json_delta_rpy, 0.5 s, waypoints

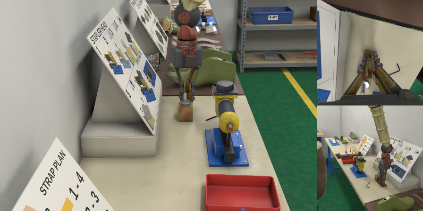R 602 -111 835, 2 0 -100, -96 -29 -1, 7. Base. Camera 583 1171 1355, 8 -92 -39, -100 -7 -3

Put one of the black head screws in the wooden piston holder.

{"arm": {"position": {"x": 0.9, "y": -0.1, "z": -0.6}, "grip": 0.17}, "base": {"forward": 0.0, "left": 0.1, "turn_left": 0.0}}
